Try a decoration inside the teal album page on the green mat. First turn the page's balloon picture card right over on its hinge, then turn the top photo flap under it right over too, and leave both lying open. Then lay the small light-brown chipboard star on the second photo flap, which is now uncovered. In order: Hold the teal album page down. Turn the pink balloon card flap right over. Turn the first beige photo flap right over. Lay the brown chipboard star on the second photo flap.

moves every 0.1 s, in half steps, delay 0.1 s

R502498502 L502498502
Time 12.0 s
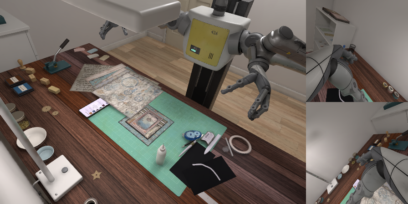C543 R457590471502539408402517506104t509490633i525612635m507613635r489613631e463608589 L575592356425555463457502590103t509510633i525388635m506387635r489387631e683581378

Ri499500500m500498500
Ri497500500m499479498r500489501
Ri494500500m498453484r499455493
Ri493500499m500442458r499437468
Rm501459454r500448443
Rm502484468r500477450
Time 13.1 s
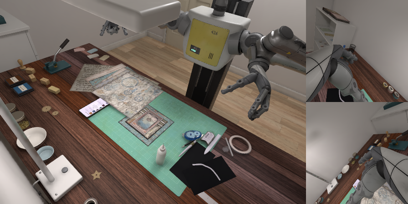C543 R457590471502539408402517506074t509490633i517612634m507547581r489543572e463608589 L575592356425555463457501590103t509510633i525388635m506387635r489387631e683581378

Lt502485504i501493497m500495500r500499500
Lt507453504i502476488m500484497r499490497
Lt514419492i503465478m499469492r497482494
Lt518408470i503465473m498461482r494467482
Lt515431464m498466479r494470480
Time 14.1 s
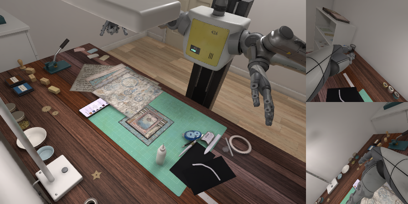C543 R457590471502539408402517506074t509490633i517612634m507547580r489543571e463608589 L575592356425555463457501590013t529404604i521376629m504372633r482366622e683581378

Lt494547485i495578514m502598460r507602474
Lt495539484i500554501m503557450r507573445
Lt498521487m502516469r504526451
Lt499509494i500509498m501503492
Lt500503497m500501494r500500494
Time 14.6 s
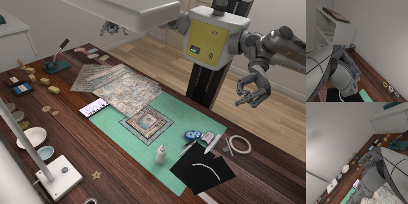C543 R457590471502539408402517506074t509490633i517612634m507547580r489543571e463608589 L575592356425555463457501590000t523450589i518443636m507453585r490456573e683581378

Lt500502498i501505498
hold
R503502495500498500500t501504501i500492502 L498504502500502500500
R513514480504494501500t501508501i499489502 L490516510498508498500
R523530459508490501500t502510500i500487501 L476532516497516496500i499498501
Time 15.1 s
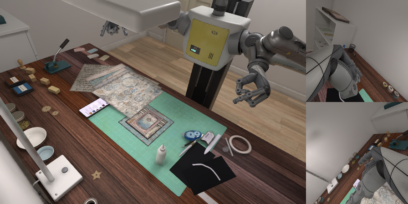C543 R458592468504541409401517503063t510496634i516603636m507547580r489543571e462607588 L573594358424555465460503592000t522453587i519451634m506453580r489457571e683582378

R534544437512484500500t502510500i500489500 L465550522495526495500
R539552422514480502500t502509500i500497500e460502424 L458562528495530493500
R542556417514478502500t501504500i500497500 L455566530494532491500
R542558415514476502500t500501500i500499500 L453566533494534491500
R542558417514476502500t500508500i500489500m500500498r500501498 L455564532495534493500
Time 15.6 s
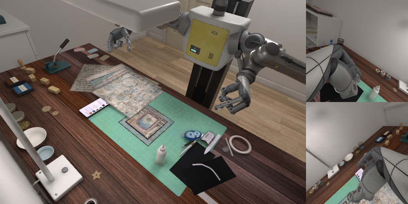C543 R468608447520552417402516487050t511505634i516595636m507547580r489543571e453609569 L561611366421560484487509599000t522452587i519448634m506453580r489457571e681592376

R544558417514478502500t500502500i500499500m500500499r500501500 L455564534495534493500
R546558417516478501500i500502500m500500501 L453564533495532493500
R546558415516478499500m500500501r500500501 L453566531495532493500
R544558415514478500500 L453564531495534493500
R544558417514478502500e507540403 L453564533495534493500
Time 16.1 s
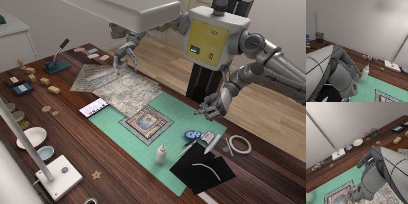C543 R479622427533562429406519472047t512508634i516594636m507547580r489544571e450618543 L550627373424564502514514598000t522452587i519448634m506453580r489457571e676604375

R544558417514478502500e514536404 L453564533495532493500
R544560415514478502500e516532406 L453566531495532493500
R542562415514478502500e521528409 L452566529493534493500
R542564417514478502500 L454566526495534493500
R541566422514476502500 L457568524494532491500
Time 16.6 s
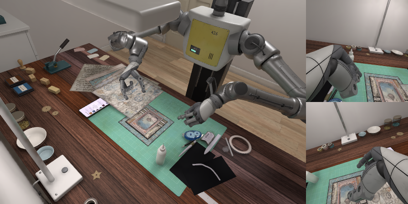C543 R490639406545571446413522457047t512508634i516595636m507547580r489544571e454626519 L538645382432570520543517589000t522452587i519448634m506453580r489457571e668613373

R536570429514478502500 L459568521494532491500
R528568442512480500500 L464562516495528493500
R521560456510484500500 L473550511495522495500
R515544471508490501500 L481536509497516496500
R509528484504494499500 L489522506498512498500
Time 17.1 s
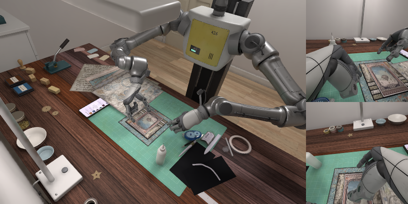C543 R497656392552577463421528446047t512508634i516595636m507547580r489544571e460629505 L530661386442575532563517576000t522452587i519448634m506453580r489457571e660616371

R505514495 L495510505
hold
hold
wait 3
R500496502
L501496504
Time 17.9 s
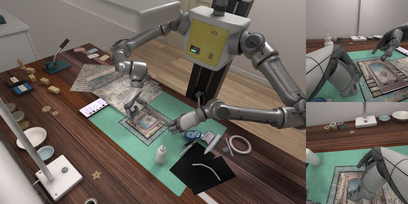C543 R497657391553577463421528445047t512508634i516595636m507547580r489544571e460630504 L529662386443575532565517574000t522452587i519448634m506453580r489457571e659616371

R501496504
hold
hold
hold
Re493484497
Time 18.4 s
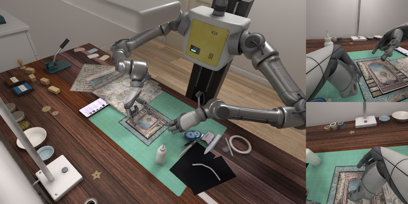C543 R497657391553577463421528445047t512508634i516595636m507547580r489544571e460630504 L529662386443575532565517574000t522452587i519448634m506453580r489457571e659616371

Re481456495
Re475436494
Re475430494
Re480434491
hold
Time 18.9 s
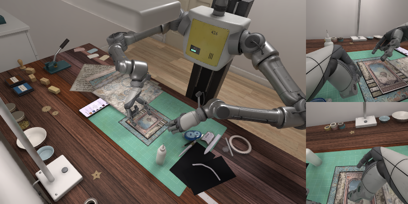C543 R498657391553577463421528445047t512508634i516595636m507547580r489544571e455615503 L529662386443575532565517574000t522452587i519448634m506453580r489457571e659616371

hold
hold
hold
R499502504 L499508508
R499506506500498502500 L496518513500498500500
R497510509 L497528515
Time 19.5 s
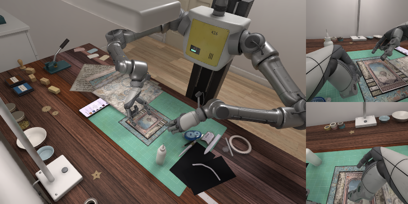C543 R497658392553577464421528445047t512508634i516595636m507547580r489544571e454614504 L529664387443575532564517575000t522452587i519448634m506453580r489457571e658618372

R497512509500498500500 L497530515500498498500
R497512509 L498528511
R497508509502498500500 L499520506
R499506508 L501512504
R499504506 L501510504
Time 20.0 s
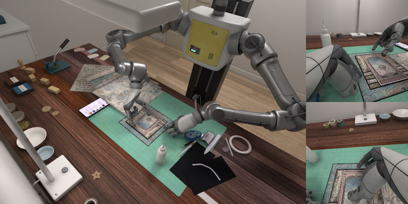C543 R497661393553577465422528444047t512508634i516595636m507547580r489544571e454615505 L528669389443576532564517575000t522452587i519448634m506453580r489457571e658623373

L500510502
hold
hold
R500506500498500500500
R500514500
R500516500
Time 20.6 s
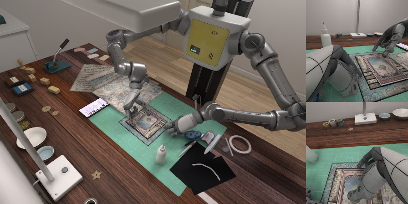C543 R496662394553577465422528444047t512508634i516595636m507547580r489544571e454616506 L528669389442576531564517575000t522452587i519449634m506453580r489457571e658623373

R500512502
R500506502 Li500498501
hold
hold
R500500500
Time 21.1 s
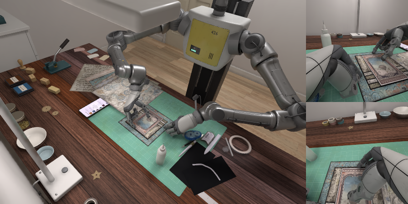C543 R496665394553577465422528444047t512508634i516595636m507547580r489544571e454617506 L528670389443576531564517575000t522452587i519449634m506453580r489457571e658624373

R500502500 Li499497501
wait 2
R503502504 Li499497501
R503502506
R505502507i499500499
R508502509 Li499497501
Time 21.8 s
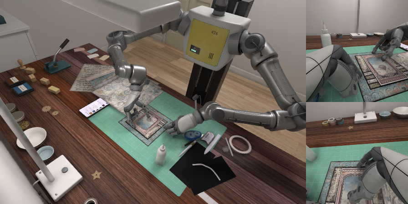C543 R497665394553577464422527444048t512508634i517595636m507547580r489544571e454617506 L528669389443576531564517575000t522452587i519449634m506453580r489457571e658623373

R505498507
R503492504
R500484502i498497500 Li498496501
R501476504
R501468506500502500500i499496501
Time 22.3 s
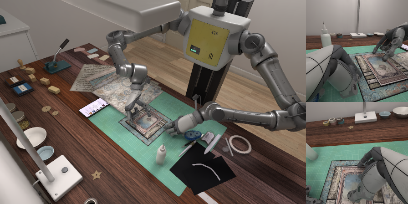C543 R498663395553577465422528443049t512507634i516597635m507547580r489544571e454616506 L528669389443575532564517575000t522452587i519449634m506453580r489457571e658624373

R503460506
R507454507i499496501
R508454509i500496500 Li498495501
R505470507
Ri500496500 Li498494502
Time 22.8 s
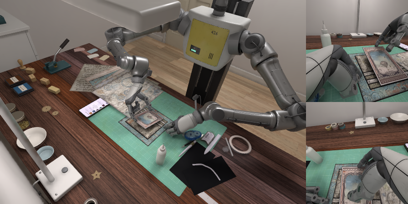C543 R499652396553577464422527444048t512507634i516595635m507547580r489544571e452611506 L528669389443576532564517575000t522452587i519449634m506453580r489457571e658624373

Ri500496500
Li498493502
R502496502500498500500 Li498494502
R505480507500492500500
R509462515500486500500
R515446526500478498500i501496501 Li498495501
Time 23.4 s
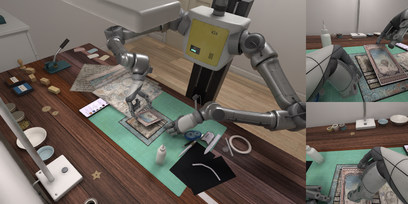C543 R499649397554577466424527441048t512507634i515595635m507547580r489544571e451608507 L528669389443576532564517575000t522452587i519449634m506453580r489457571e658623373

R520436535500472498500 Li498494502
R526436544500468500500 Li498493502
R531444549502468500500 Li498492502
R534454555502470498500i501497500 Li498494502
R536462557502470498500 Li499496501
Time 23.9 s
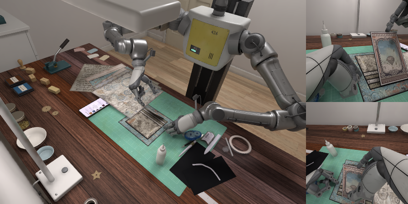C543 R506634408560577480440527424047t512507634i516594636m507547580r489544571e448600514 L528669389442575532564517575000t522452587i518447635m506453580r489457571e658623373

R541472560502468498500i501498500 Li498492502
R543482561502468498500 Li498493502
R544492563502470498500i500501499 Li498492502
R544500563502470500500 Li499498501
R541506558502472500500i499502499 Li498494501
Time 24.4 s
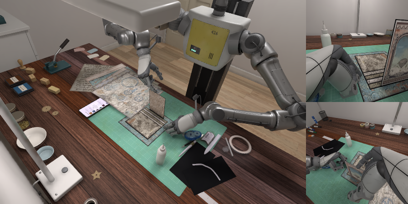C543 R517628425563577497463527411046t512507634i518591635m507547580r489544571e447600521 L528669389442575532564517575000t522452587i518446635m506453580r489457571e658623373

R533510547500476498500i499503500
R512500522498486500500 Li499498500
R490486492494496503500 Li499496501
R467488453487506506500
R455502427479514510500
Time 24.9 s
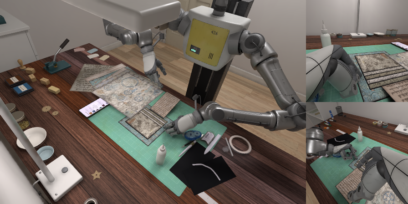C543 R520628430562578503474524406048t512507634i517594635m507547580r489544571e447601522 L528669389443576531564517575000t522452587i519449634m506453580r489457571e657624373

R459524416474516513500
R468544412472516515500 Li498495501
R476556411472516515500 Li498494501
R479560412472518515500
R482566418472518515500
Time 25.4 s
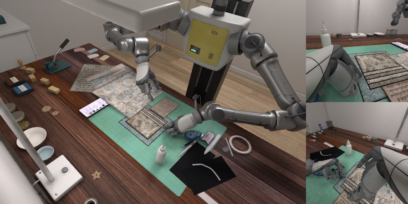C543 R510637407551583477461499408048t512507634i517595635m507547580r489544571e450609514 L528669389443576531564517575000t522452587i519449634m506453580r489457571e657624373

R483570426472518515500 Li498493502
R489576449474516515500
R496574474476514512500
R499560492481512509500 Li498495501
R500542498487508506500
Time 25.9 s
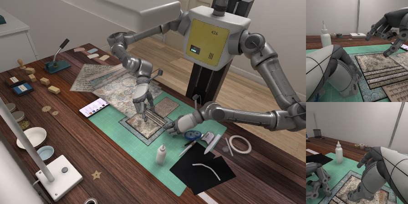C543 R506655392537581454451475416048t512507634i517595635m507547580r489544571e456627512 L528669389443575532564517575000t522452587i518448635m506453580r489457571e658624373

R502522500
Li498494502
Li498493502
R500500502500502500500
Li498495501
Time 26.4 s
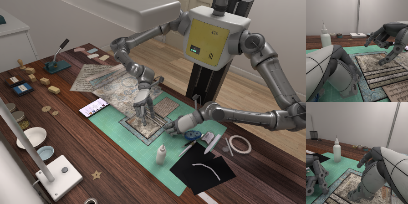C543 R506659392534580450450471419048t512507634i517595635m507547580r489544571e458631513 L528669389442575532564517575000t522452587i518448635m506453580r489457571e658624373

hold
hold
Li498493502
hold
R500500500 Li498494502
